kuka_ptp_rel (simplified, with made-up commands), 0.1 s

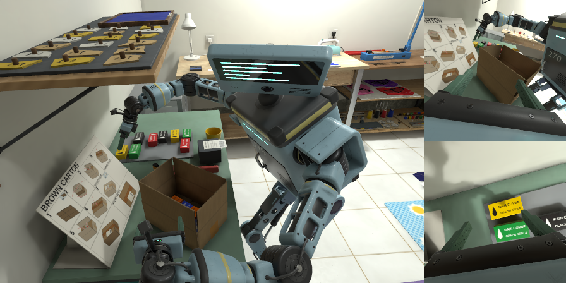R joints 126 69 -106 82 -99 61 38, 602 -540 105, 40 -12 -91, -35 -93 -3, 110. L joints 88 33 -34 64 -53 97 -73, 572 188 223, -25 -94 -24, -97 25 -1, 95. Torso joints 389. Base. Camera 631 742 802, -32 -80 -51, -92 39 -4

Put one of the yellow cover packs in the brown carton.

R: PTP_REL {A1 -1.10, A2 0.04, A3 0.28, A4 -1.10, A5 0.37, A6 -1.43, A7 -1.52}
L: PTP_REL {A1 -0.40, A2 -0.02, A3 -0.06, A4 -0.14, A5 -0.07, A6 -0.01, A7 -0.34}
SET_torso({t1 2.7})
